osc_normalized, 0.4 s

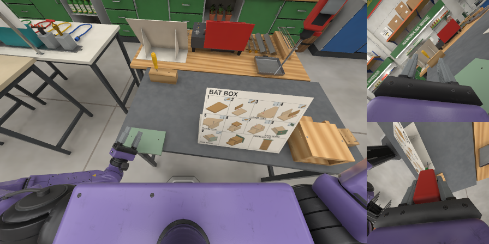R 503 -346 525, -3 -4 -100, 92 -40 -1, 46. L 354 224 131, 89 -37 26, 0 -58 -81, 50. Base. Head 0 60. Camera 117 0 636, 50 0 -87, 0 -100 0

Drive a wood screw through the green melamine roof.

[0.000, 0.000, 0.000, 0.000, 0.000, 0.000, 0.24, -0.454, -0.065, -0.232, 0.402, -0.027, 0.156, -0.06, 0.000, 0.000, 0.000, 0.000, 0.000]
